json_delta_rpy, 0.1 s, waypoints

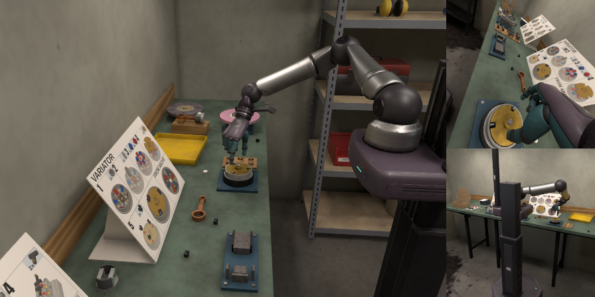R 489 -214 116, 0 3 -100, 48 88 2, 49, tips 16 4 125, 15 91 126, 6 44 74, -10 40 66, -21 39 59. Base. Camera 443 925 709, 8 -89 -44, -100 -9 0

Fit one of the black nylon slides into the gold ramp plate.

{"arm": {"position": {"x": 11.2, "y": 43.6, "z": -0.7}, "rotation": {"roll": -0.3, "pitch": 0.3, "yaw": -1.2}, "grip": 0.29, "thumb": {"thumb_x": -0.1, "thumb_y": 15.7, "thumb_z": -0.1}, "index": {"index_x": 0.0, "index_y": -14.6, "index_z": -0.1}, "middle": {"middle_x": 0.2, "middle_y": -0.2, "middle_z": 0.3}, "ring": {"ring_x": 0.0, "ring_y": 0.0, "ring_z": 0.2}, "little": {"little_x": -0.5, "little_y": -0.1, "little_z": -0.2}}, "base": {"forward": 0.5, "left": -0.2, "turn_left": 0.0}}
